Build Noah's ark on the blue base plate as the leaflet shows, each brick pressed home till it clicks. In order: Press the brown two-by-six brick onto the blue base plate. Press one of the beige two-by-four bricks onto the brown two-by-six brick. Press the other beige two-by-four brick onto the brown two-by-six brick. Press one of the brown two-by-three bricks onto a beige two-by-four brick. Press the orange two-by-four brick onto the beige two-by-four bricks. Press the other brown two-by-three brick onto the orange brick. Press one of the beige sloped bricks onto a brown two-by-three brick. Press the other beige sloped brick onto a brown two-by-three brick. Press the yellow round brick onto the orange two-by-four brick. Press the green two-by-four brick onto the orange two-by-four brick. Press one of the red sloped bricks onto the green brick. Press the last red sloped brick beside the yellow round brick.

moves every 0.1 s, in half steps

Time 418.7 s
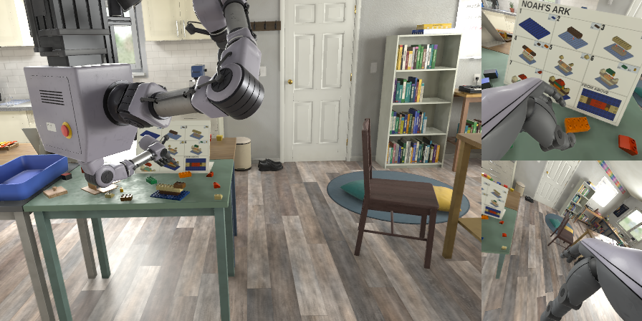C518 R490524519500600500559500580096t515488623i526605624m505606625r484606622l460602603e494521436 L406643690562574525549488414034t515488624i523421626m505456574r489460566l473462559e354616583

L553540549502504498500
L537542535502502498500
L525540522
L511532510
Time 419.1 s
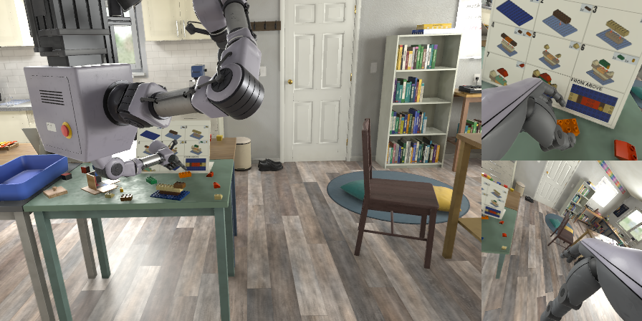C518 R490524519500600500559500580096t515488623i526605624m505606625r484606622l460602603e494521436 L416652698563573525547488413034t515488624i523421626m505456574r489460566l473462559e361612590

L503522505
L498510502
L500502500
hold
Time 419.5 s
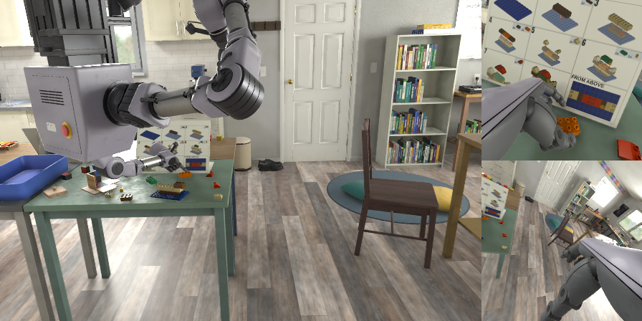C518 R490524519500600500559500580096t515488623i526605624m505606625r484606622l460602603e494521436 L416654698563573525547489413034t515488624i523421626m505456574r489460566l473462559e362611591

hold
L498514500t500498500i500502500
L500528500t500495500i499505500
L500532500
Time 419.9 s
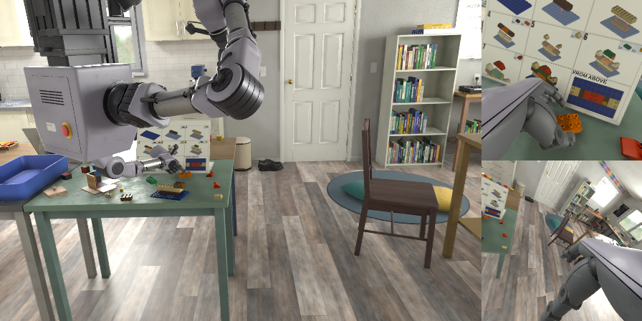C518 R490524519500600500559500580096t515488623i526605624m505606625r484606622l460602603e494521436 L416657698563573525547489413031t515486624i523422626m505456574r489460566l473462559e362611591

L500526500t500496500i499505500
L498520500t500496500i499505500
L500512500i499505500
L500506500t500496500i499506500
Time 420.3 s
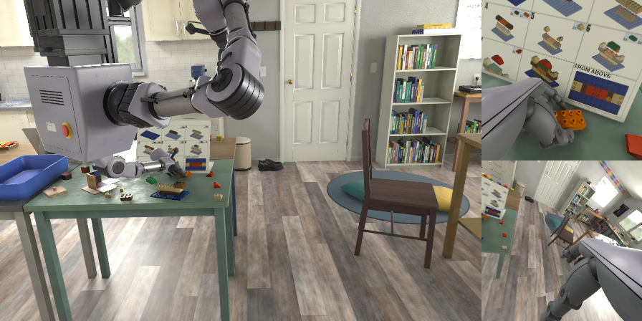C518 R490524519500600500559500580096t515488623i526605624m505606625r484606622l460602603e494521436 L416661698563573525548489413022t515481624i523430626m505456574r489460566l473462559e362611592

Lt500496500i499506500
Lt500496500i499506500
Lt500496500i499506500
Lt500499500i500503499
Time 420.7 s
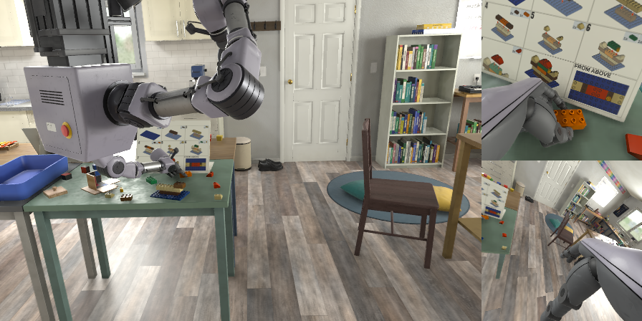C518 R490524519500600500559500580096t515488623i526605624m505606625r484606622l460602603e494521436 L416662698563573525548489413017t515478624i522435626m505456574r489460566l473462559e362611592

Lt501494499i500506498m500500499r500500499l500500499
Lt501490498i499510497m500500497r500500497l500500497
Lt501488497i499511496
L500498500t501487497i499512496m500500497r500500497
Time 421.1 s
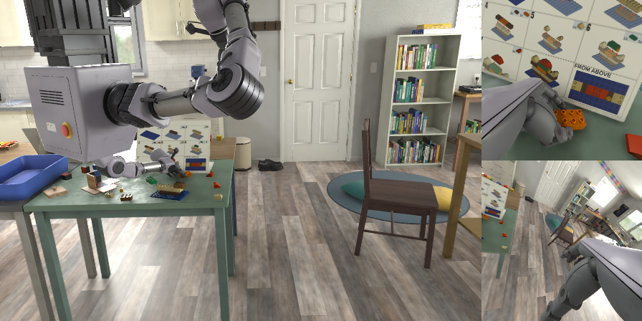C518 R490524519500600500559500580096t515488623i526605624m505606625r484606622l460602603e494521436 L416662698563573525548489413016t514477624i522436625m505456572r489460563l473462557e362611592

L500486500m500500497r500500497l500500498
L500470500m500500497l500500498
L499454494500504500500t503488498m500500497r500500497l500500498
L497446481500508500500m500500497r500499497l500499498
